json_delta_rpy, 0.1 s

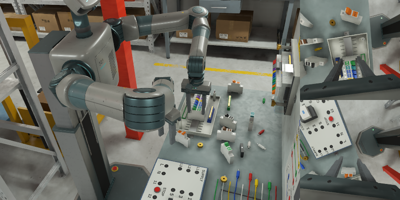R 404 -146 113, -1 0 -100, -82 58 1, 58. L 499 95 67, 1 0 -100, -100 10 -1, 58. Base. Camera 623 -988 977, -25 76 -61, 97 24 -9

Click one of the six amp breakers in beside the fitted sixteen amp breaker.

{"left": {"position": {"x": 0.0, "y": -0.1, "z": 2.0}}}
